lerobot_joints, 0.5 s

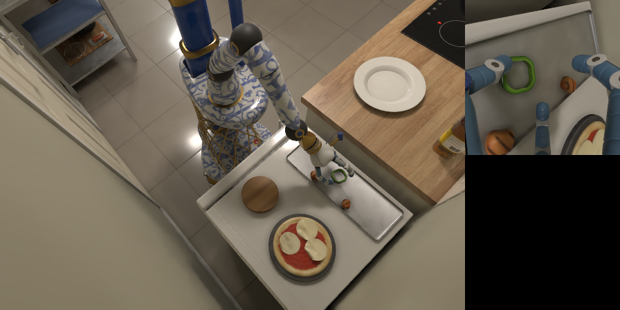R joints -12 28 -1 112 109 17 -60, 638 178 61, 63 39 -67, 73 -60 34, 75, tips 0 -45 147, 39 22 147, -39 23 147. Torso joints 462. Base. Camera 869 -254 1135, -42 11 -90, 47 88 -11
{"j1.pos": -12.0, "j2.pos": 28.0, "j3.pos": -1.5, "j4.pos": 111.6, "j5.pos": 108.7, "j6.pos": 16.8, "j7.pos": -60.4, "grip.pos": 52, "thumb_x.pos": 0.0, "thumb_y.pos": -45.4, "thumb_z.pos": 146.6, "index_x.pos": 39.2, "index_y.pos": 22.5, "index_z.pos": 146.7, "middle_x.pos": -39.0, "middle_y.pos": 22.7, "middle_z.pos": 146.8, "t1.pos": 461.9, "forward.pos": 0.0, "left.pos": 0.0, "turn_left.pos": 0.0}

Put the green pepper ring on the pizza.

{"j1.pos": -13.9, "j2.pos": 29.6, "j3.pos": -3.0, "j4.pos": 111.9, "j5.pos": 114.5, "j6.pos": 17.9, "j7.pos": -65.6, "grip.pos": 53, "thumb_x.pos": 0.0, "thumb_y.pos": -45.7, "thumb_z.pos": 146.7, "index_x.pos": 39.6, "index_y.pos": 22.6, "index_z.pos": 146.7, "middle_x.pos": -39.3, "middle_y.pos": 22.7, "middle_z.pos": 146.9, "t1.pos": 461.9, "forward.pos": 0.0, "left.pos": -0.1, "turn_left.pos": 0.0}
